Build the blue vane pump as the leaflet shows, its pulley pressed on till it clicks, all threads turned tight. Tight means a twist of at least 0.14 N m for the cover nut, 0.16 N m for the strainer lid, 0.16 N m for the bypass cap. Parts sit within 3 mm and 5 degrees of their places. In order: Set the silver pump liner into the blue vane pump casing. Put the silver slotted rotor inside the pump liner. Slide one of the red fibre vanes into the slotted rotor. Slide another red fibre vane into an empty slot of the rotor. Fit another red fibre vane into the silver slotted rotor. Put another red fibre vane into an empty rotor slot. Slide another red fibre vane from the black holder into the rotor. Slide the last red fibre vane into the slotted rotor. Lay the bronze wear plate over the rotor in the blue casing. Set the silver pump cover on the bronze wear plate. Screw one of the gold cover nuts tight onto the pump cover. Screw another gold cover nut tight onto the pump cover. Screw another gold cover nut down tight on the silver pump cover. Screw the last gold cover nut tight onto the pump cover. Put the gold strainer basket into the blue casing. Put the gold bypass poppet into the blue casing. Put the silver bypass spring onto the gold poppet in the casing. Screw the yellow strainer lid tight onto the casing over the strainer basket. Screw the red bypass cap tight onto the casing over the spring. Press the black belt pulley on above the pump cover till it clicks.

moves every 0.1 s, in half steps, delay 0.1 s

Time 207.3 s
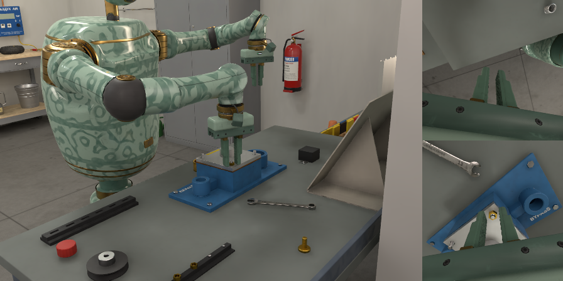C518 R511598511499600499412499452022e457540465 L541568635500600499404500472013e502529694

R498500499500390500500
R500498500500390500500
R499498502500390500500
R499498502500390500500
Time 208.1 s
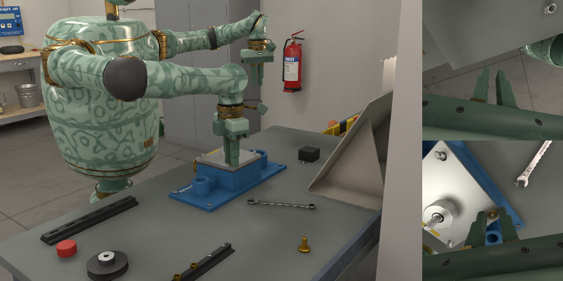C518 R511598511499600499551500414022e459530465 L541568635500600499404500472013e502529694

R500498500500390500500
R499498502500390500500
R500498500500390500500
R498500499500390500500
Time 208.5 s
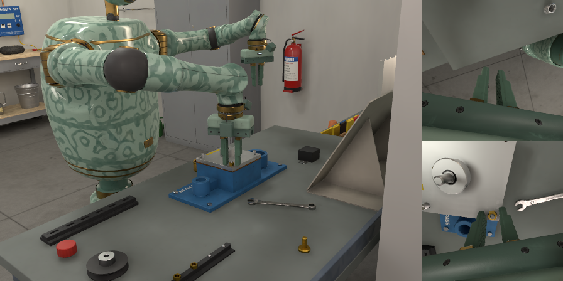C518 R511598511499600499597501477022e459526466 L541568635500600499404500472013e502529694

R500498500500390500500
R499498502500390500500
R499498502500390500500
R500500500500390500500
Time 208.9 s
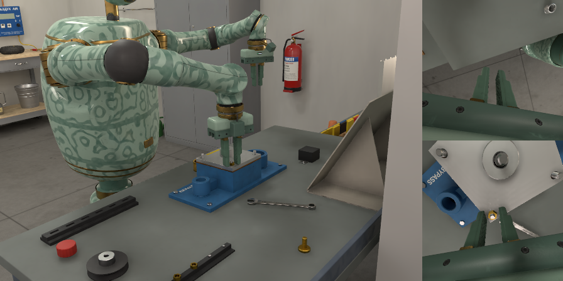C518 R511598511500600499584501554022e460522466 L541568635500600499404500472013e502529694

R500500500500398500500
R498500499500434500500
hold
hold
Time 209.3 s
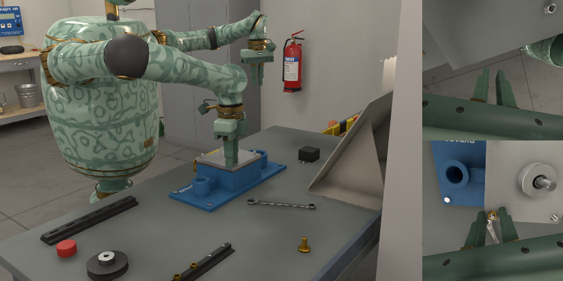C518 R511598511500600499540501591022e460519467 L541568635500600499404500472013e502529694

R500498500499500502478
hold
hold
hold
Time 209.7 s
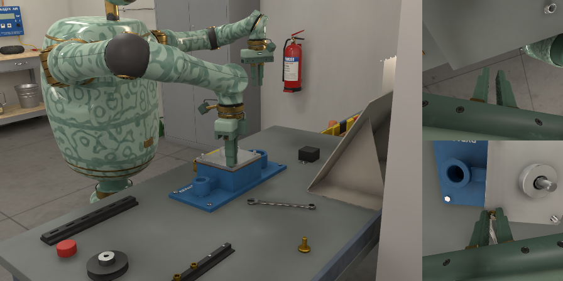C518 R511598511499600499539501592012e460519467 L541568635500600499404500472013e502529694

R500500500500508500500
R500500500500546500500
R498500499500586500500
R498500499501606498500
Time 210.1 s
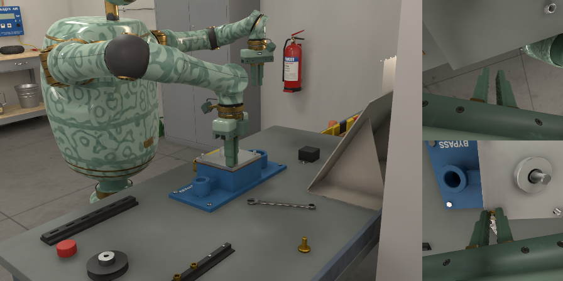C518 R511598511499600499551501586012e460520467 L541568635500600499404500472013e502529694

R499498502501610498500
R499498502500610500500
R499498502500610500500
R500498500500610500500e495524494
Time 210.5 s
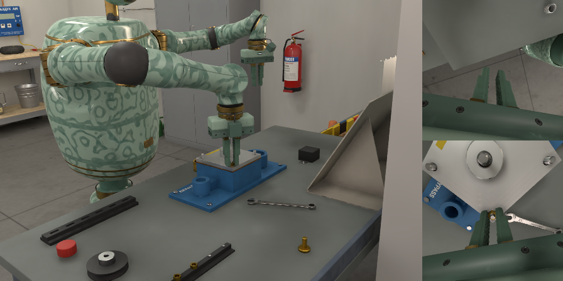C518 R511598511499600499599501515012e460523466 L541568635500600500404500472013e502529694

R500498500500610500500
R500498500500610500500
R500498500498610499500
R500498500498610499500
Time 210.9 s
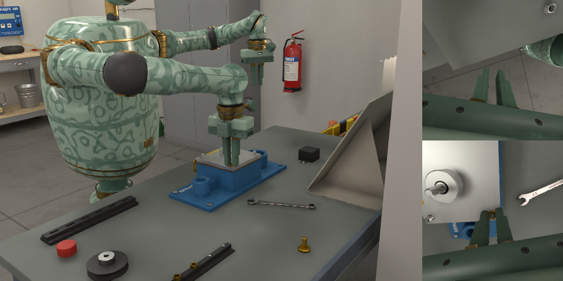C518 R511598511499600499585501448012e459527465 L541568635500600499404500472013e502529694

R500498500500610500500
R500498500500610500500
R500498500498610499500
R500498500498610499500
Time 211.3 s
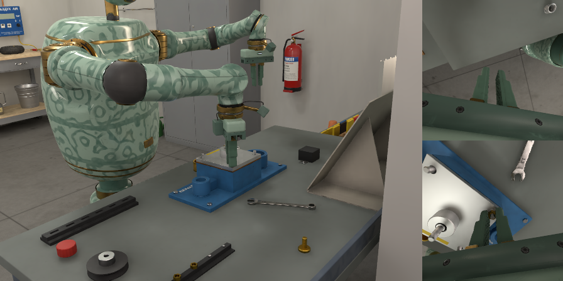C518 R511598511499600499521500402012e458532465 L541568635500600499404500472013e502529694

R500498500498610499500
R500498500500610500500
R500498500500610500500
R500498500500610500500
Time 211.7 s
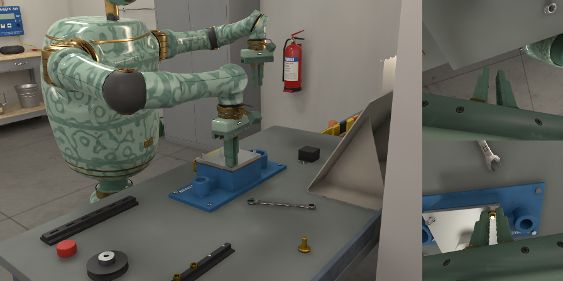C518 R511598511499600499444499417012e458536465 L541568635500600499404500472013e502529694

R500498497498610499500
R500498497498610499500
R500498497498610499500
R500498497500610500500
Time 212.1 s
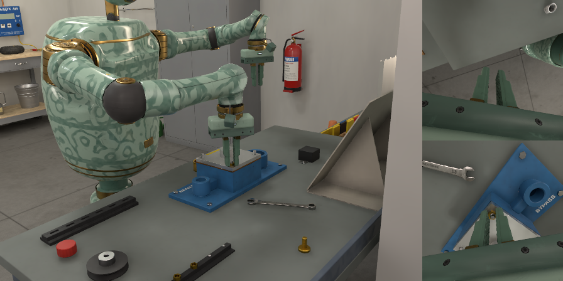C518 R511598511499600499400499493012e457541465 L541568635500600499404500472013e502529694

R500498497500610500500
R500498497500612500500
R500498497498604499500
R500498497498564499500
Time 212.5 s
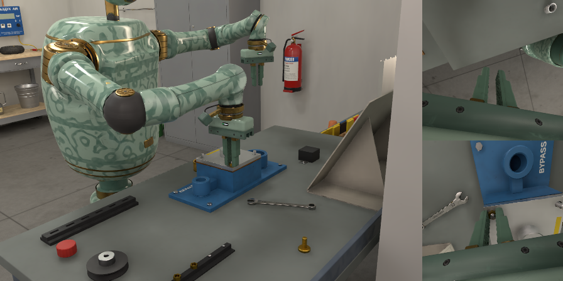C518 R511598511499600500426500567012e456547466 L541568635500600499404500472013e502529694

R498496499500524500500
hold
hold
R500496497500498500510
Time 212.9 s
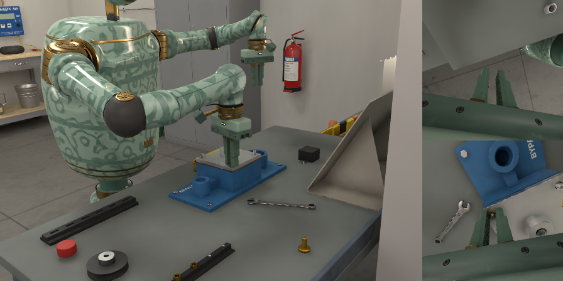C518 R511598511499600499441500580012e456549466 L541568635500600499404500472013e502529694

hold
R498498499
hold
R499500502500492500500
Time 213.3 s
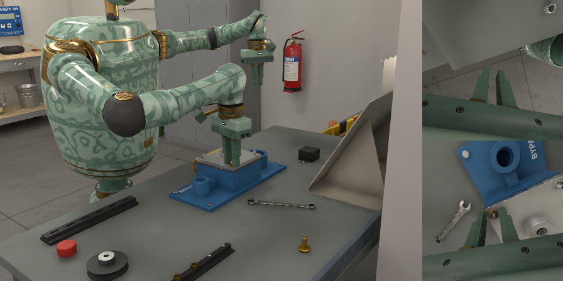C518 R511598511499600500440500580022e456549466 L541568635500600499404500472013e502529694

R499500502500454500500
R497500500500410500500
R497500500500390500500
R499498502500386500500
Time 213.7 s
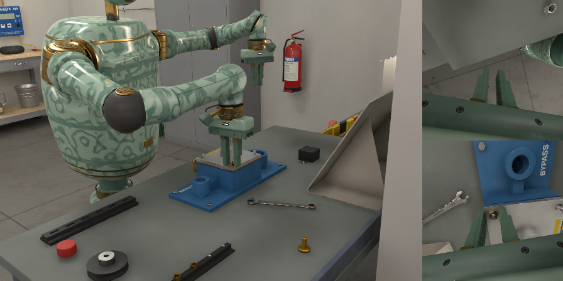C518 R511598511499600499412499547022e456547466 L541568635500600499404500472013e502529694

R499498502500386500500
R500498500500386500500
R500498500500386500500
R498498499500386500500
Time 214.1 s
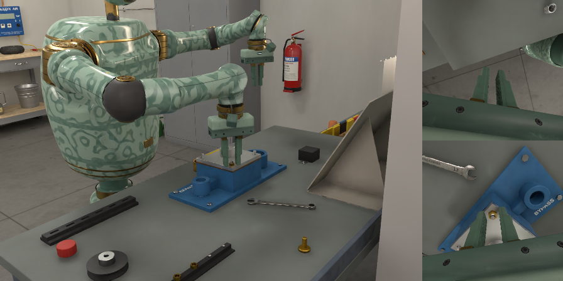C518 R511598511499600499406499467022e457540465 L541568635500600499404500472013e502529694

R497498500500386500500
R499498502500384500500
R500500500500386500500
R500500500500386500500
